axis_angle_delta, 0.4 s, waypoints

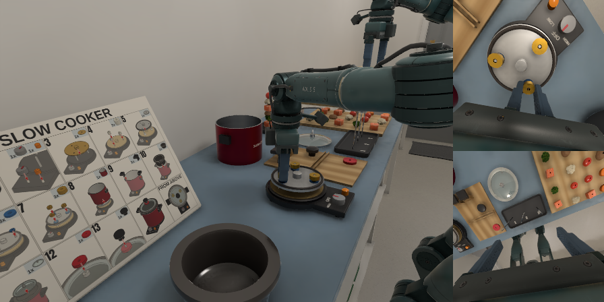R 415 -73 286, 0 0 -100, 0 -100 0, 110. L 423 418 75, 1 1 -100, -64 76 0, 22. Base. Camera 73 949 399, 66 -64 -38, -71 -70 -4

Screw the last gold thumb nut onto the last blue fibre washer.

right position: 0.0 0.0 0.0
left position: -0.1 0.0 -0.3; rotation: 0.01 0.02 -1.00 50.4; gripper: 0.0
base: 0.0 0.0 0.0
